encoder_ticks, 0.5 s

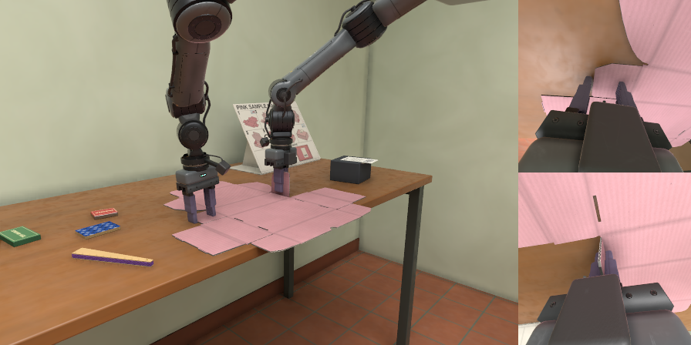R joints 67 4 -123 44 -50 7 -41, 533 -119 27, 0 0 -100, 0 100 0, 6. L joints 59 18 -99 46 -54 -4 118, 527 183 15, 0 -9 -100, 1 -100 9, 47. Torso joints 576. Base. Camera -228 715 326, 70 -68 -22, -70 -72 0
2815,2092,645,2549,1482,2123,1583,6,2717,2248,918,2573,1437,1998,3396,47,576,0,0,2048

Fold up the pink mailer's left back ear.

2816,2093,645,2550,1481,2123,1583,0,2715,2234,921,2568,1435,1992,3402,47,575,0,0,2048
